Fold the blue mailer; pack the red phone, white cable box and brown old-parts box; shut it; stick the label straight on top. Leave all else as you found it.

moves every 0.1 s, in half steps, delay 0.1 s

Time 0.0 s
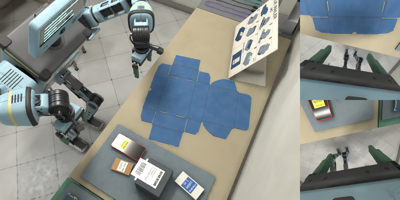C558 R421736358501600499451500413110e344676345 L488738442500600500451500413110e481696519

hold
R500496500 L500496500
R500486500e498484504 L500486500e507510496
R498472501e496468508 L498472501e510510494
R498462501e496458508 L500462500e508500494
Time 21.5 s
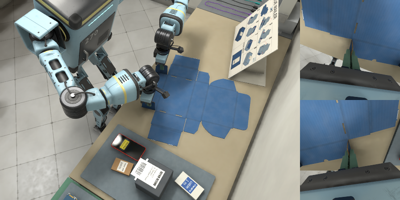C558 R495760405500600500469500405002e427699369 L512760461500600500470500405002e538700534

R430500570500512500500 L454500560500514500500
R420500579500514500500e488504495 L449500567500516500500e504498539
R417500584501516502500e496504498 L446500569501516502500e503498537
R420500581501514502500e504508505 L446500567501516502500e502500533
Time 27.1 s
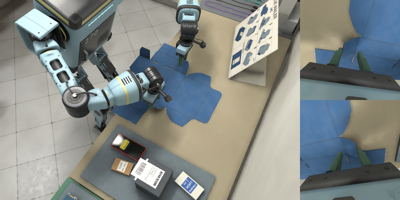C558 R504757406505600508448510415047e430700370 L539757467495600492450490414047e540697550

R544502573522498486500 L455502425478502514500
R542522572530498485500 L456524427474502519500e497530479
R536546561530500485500 L464548439474500519500
R529560546527500488500e494550508 L474562454476500518500
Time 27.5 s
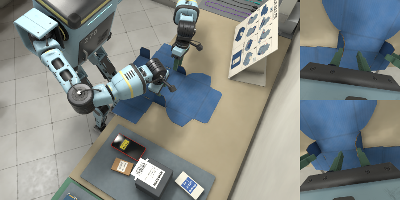C558 R512752420515596523451528418043e435701374 L530752453487596477451473417044e539698544

R525546536524500485500e490542506 L480546462475500514500
R515526527520500486500e487530503 L485526476478500508500
R503532516513500491500 L488530489485500507500
R502526506510500494500 L495526494490500506500
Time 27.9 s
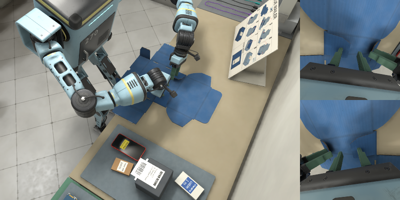C558 R516763427522590537453543423045e434711375 L527763447478590463454457422045e538707544

R504518502 L499518496
R501512502 L499514498498500501500
hold
hold
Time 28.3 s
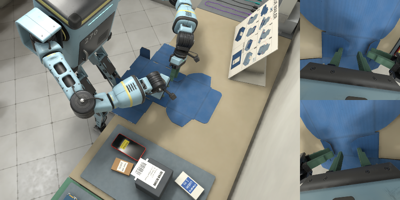C558 R516765427524588540454547424044e432713376 L526765446477588459455453424045e537710545

R490472498482492507503 L503492503510500497500
R476438499465480511506 L506472510521500490500
R459434517459460504500 L515456521525500484500
R439460536459442498505 L520460536530500483500
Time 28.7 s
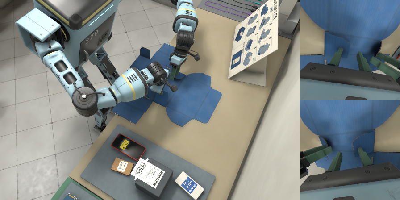C558 R513757427517595527461531413050e435707376 L528761447481593469453463420045e538707543

R428476548459434495500e518454506 L527472548531500481500
R425486553461434494505e521458509 L531488552532502486495
R431494548465438493500e520468512 L528508539536504509500
R436500542469444492500 L519522523541504536500
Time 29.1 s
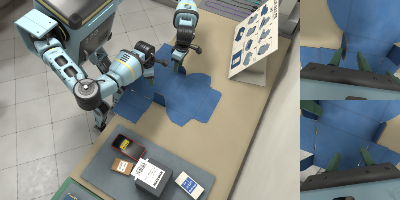C558 R497752438514599504509503400060e439697377 L533756458491599492449489415040e539698540

R445500534474450494505 L515522511538502544495
R452502530476456494500 L512520508532502541500
R458502531479460494500 L509516508528504536500
R456502529479460494505 L509514508527504532465
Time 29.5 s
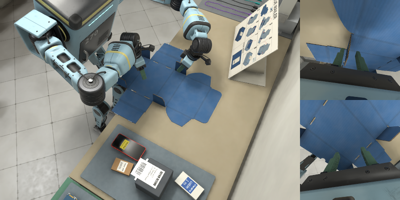C558 R486752446521597491543482412065e444693380 L537761460461590518450496414035e537701526

R446506535474452491500 L507508505517502520500
R436514542467444489509e547480549
R431542543467448489500
R437568537473458489500
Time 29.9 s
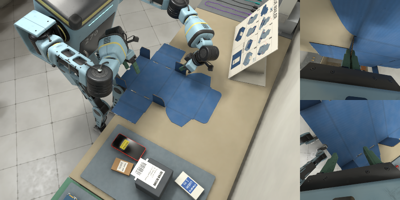C558 R474755454534592480569461440079e451690387 L537762461451583527449498414002e533704516

R461552522485476495500
hold
hold
R500500500
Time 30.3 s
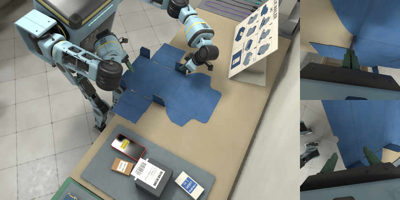C558 R467763458541588476576453455079e458695398 L537762461451583528448498414002e533704516

R503504500
R510520497500504500500
R518538493500506500500
R520546493500506500500
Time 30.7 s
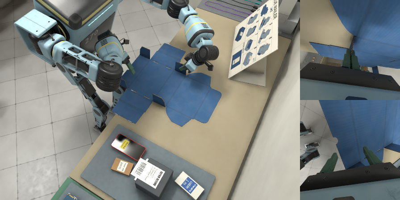C558 R468766457540588475575453453079e458696398 L537762461451583527449498414002e533704516

R520542496500504500500
R512524498501502502500
R500506503503502503481
R493492504505500506500
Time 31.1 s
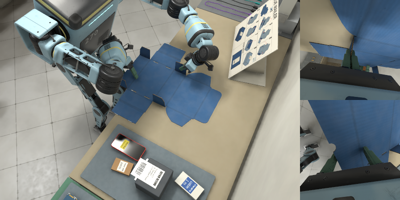C558 R472773456538589475574454451079e457701398 L537762461451583527449498414002e533704516

R491486505505500509473
R495484504506500510500
R498480504509500513489e491480484 L497502500499502498500
R501476502510500515500e489476478 L496498495494504490500
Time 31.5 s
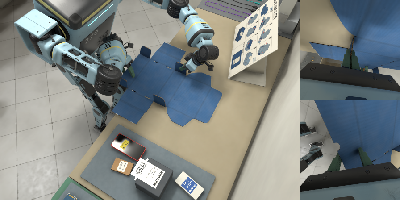C558 R470770458532592479577462449046e456699396 L538762461451583527449498414002e533704516

R506474498510502515488e484478475 L496496493489508481500e515480527
R509476495513502515500e481482471 L493494498481508471500e521474550
R513476491513500515490 L488492505477506464500
R518478490511500517500 L483492511474504460500
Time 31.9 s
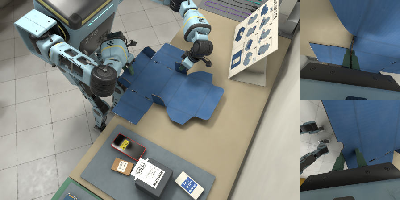C558 R470765457521597486581475447027e453695391 L537760460468593519447499415002e536700522

R521480488513502518490 L480494514471504456500
R525482486511502517500 L476496515472506455500
R524488485510502515496 L478498514472504455500
R522492486509500511500 L476500515472504455500
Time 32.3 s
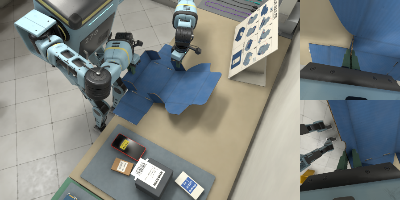C558 R474761455508600495583491445014e449692385 L533758463502600497446499416002e539696539

R518496487506500508493 L476502515472504455500e501496541
R513498491503502503487 L476504515474504457500
R506504495500502503500 L478506514475504455500
L485510513474500454500
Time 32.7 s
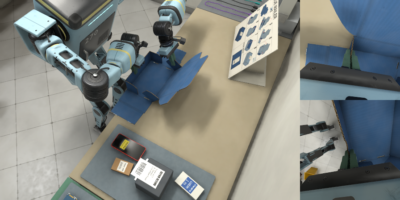C558 R478759453504600498584496445003e447691383 L528758465534591475444498417002e540696549

L486510514474500457500
L488512513479500463500e496536498
L491510511483500470500e494532492
L494510508488500476500e495528491
